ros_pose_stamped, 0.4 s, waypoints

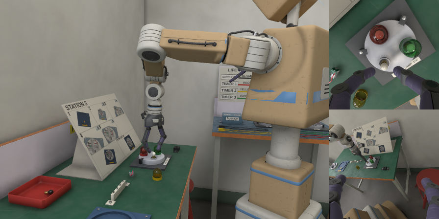R 349 -200 366, 38 78 -50, 67 -60 -44, 126, tips 0 -74 146, 0 74 147. L 384 345 71, 2 1 -100, -3 -100 -1, 30, tips 0 24 146, 0 -23 147. Base. Camera -321 958 395, 71 -68 -17, -69 -73 1
right_pose: {position: {x: 0.3492, y: -0.1998, z: 0.3658}, orientation: {x: -0.828, y: -0.251, z: -0.342, w: 0.367}}
right_gripper: {position: 0.1261}
right_thumb: {thumb_x: 0.0000, thumb_y: -0.0744, thumb_z: 0.1461}
right_index: {index_x: 0.0000, index_y: 0.0736, index_z: 0.1467}
left_pose: {position: {x: 0.3839, y: 0.3452, z: 0.0707}, orientation: {x: -1.000, y: 0.014, z: -0.008, w: 0.004}}
left_gripper: {position: 0.0298}
left_thumb: {thumb_x: 0.0000, thumb_y: 0.0238, thumb_z: 0.1456}
left_index: {index_x: 0.0000, index_y: -0.0226, index_z: 0.1466}
base: {forward: 0.0000, left: 0.0000, turn_left: 0.000}

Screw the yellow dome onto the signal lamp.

right_pose: {position: {x: 0.3491, y: -0.1999, z: 0.3658}, orientation: {x: -0.828, y: -0.252, z: -0.342, w: 0.367}}
left_pose: {position: {x: 0.3668, y: 0.3567, z: 0.1071}, orientation: {x: -0.947, y: -0.311, z: -0.082, w: -0.008}}
left_gripper: {position: 0.0407}
left_thumb: {thumb_x: 0.0000, thumb_y: 0.0292, thumb_z: 0.1456}
left_index: {index_x: 0.0000, index_y: -0.0286, index_z: 0.1465}
